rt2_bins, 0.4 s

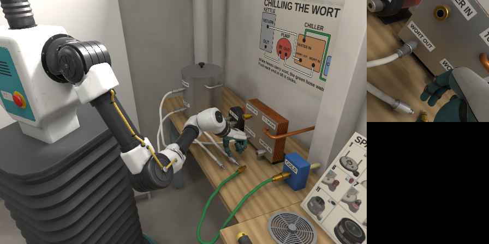R 408 -450 74, 1 -10 -100, 86 -50 5, 28, tips 15 25 124, 24 68 125, 6 68 125, -10 40 66, -21 39 60. Base. Camera -411 -723 726, 73 45 -51, 50 -87 -5

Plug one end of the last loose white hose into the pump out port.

0 131 130 123 128 128 137 182 128 128 128 128 128 128 128 128 128 128 128 128 128 128 128 128 128 128
